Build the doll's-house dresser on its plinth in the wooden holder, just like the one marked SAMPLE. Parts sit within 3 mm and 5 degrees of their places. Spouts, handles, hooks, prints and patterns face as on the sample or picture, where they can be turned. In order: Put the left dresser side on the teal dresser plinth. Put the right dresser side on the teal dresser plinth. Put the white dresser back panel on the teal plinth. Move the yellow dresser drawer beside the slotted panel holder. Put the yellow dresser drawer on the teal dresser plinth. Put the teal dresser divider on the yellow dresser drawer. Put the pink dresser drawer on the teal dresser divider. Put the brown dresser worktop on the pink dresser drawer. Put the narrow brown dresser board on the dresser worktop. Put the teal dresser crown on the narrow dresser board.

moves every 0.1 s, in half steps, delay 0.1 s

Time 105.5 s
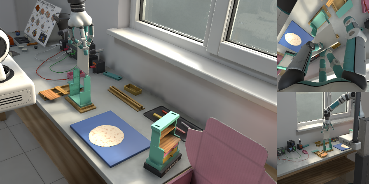C527 R447597542512599502582489556004t500488647i586472647m505506651r493508647l414472647e400481463

R498494498496500496500
R500496498498500496500
R500496498498500498500
hold
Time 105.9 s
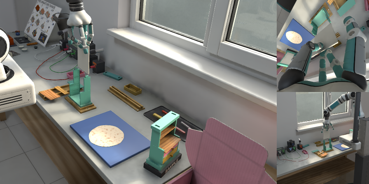C527 R447597542515599500582488556004t500488647i586472647m505506651r493508647l414472647e400481463

R500498498
hold
hold
R498502498
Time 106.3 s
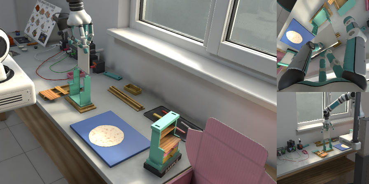C527 R447597542515599499582488556004t500488647i586472647m505506651r493508647l414472647e400481464

R498508498
R500510498498502498500
R500512498
R500512498500500500500
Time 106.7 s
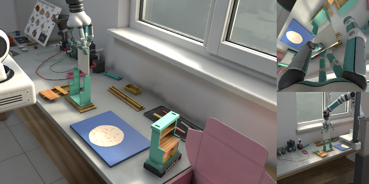C527 R447599542516599498582488556004t500488647i586472647m505506651r493508647l414472647e401482465

R500510496
R500508496
hold
R498502498
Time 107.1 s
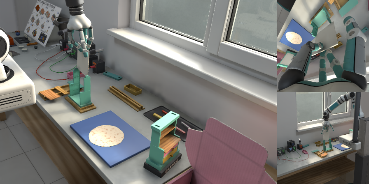C527 R447601542515599498582488556004t500488647i586472647m505506651r493508647l414472647e401482467

hold
hold
R500498496
hold
R500492498
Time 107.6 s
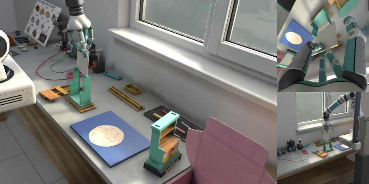C527 R446602542515599499582488556004t500488647i586472647m505506651r493508647l414472647e401482467

R500486498
R500482496
R500484496
R500490498
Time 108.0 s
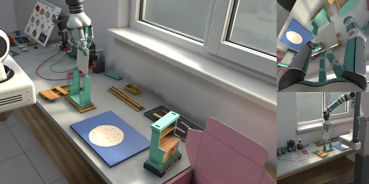C527 R447599542516599499582488556004t500488647i586472647m505506651r493508647l414472647e401482465

hold
hold
hold
hold
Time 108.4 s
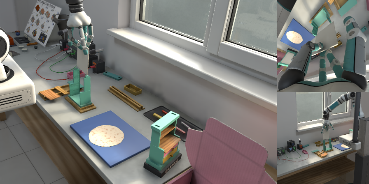C527 R447598542515599499582488556004t500488647i586472647m505506651r493508647l414472647e400482465

R500498498498500498500
R498500498494500496500
R498502498492500493500
R498502500493500491500
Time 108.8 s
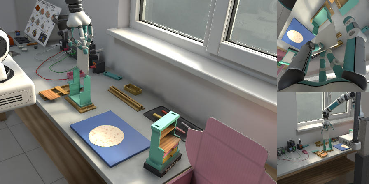C527 R446599542518598496582488556004t500488647i586472647m505506651r493508647l414472647e401482466

R498500500493500491500
R500500498494500494500
R500498498496500498500
hold
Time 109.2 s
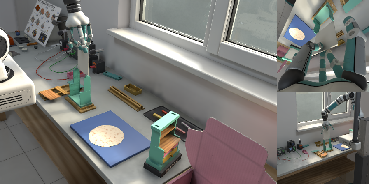C527 R446599543523597491581486557004t500488647i586472647m505506651r493508647l414472647e401483469

R500500496
R498502496
R498506498
R500510498
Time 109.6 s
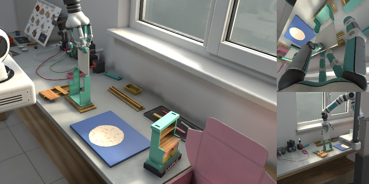C527 R446600542523597490581487557004t500488647i586472647m505506651r493508647l414472647e401483469

R500508496
R500504496
R500502498
hold
